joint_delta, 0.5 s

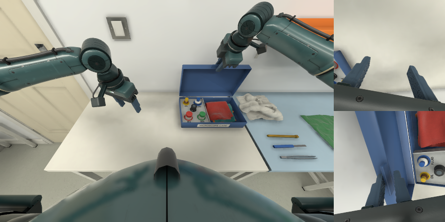R joints 89 45 -73 92 69 -85 -45, 598 -234 249, 50 1 -86, -86 1 -50, 18. L joints 92 48 -85 118 88 -87 45, 420 147 173, 15 -11 -98, 44 90 -3, 70. Torso joints 345. Base. Head 0 48. Camera 108 0 491, 67 0 -74, 0 -100 0

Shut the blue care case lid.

R497511502523497500511497 B500500500 E499500
